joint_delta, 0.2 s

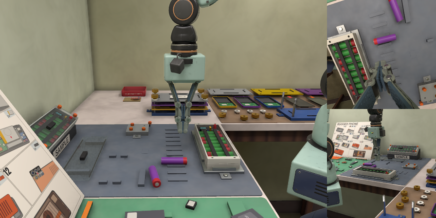R joints -38 9 -7 119 1 52 -101, 360 199 906, 0 0 -100, 75 66 0, 0. Torso joints 251. Base. Camera -9 705 1146, 62 -72 -30, -76 -65 0

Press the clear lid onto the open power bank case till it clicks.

R453565466405521531499500 B500500500
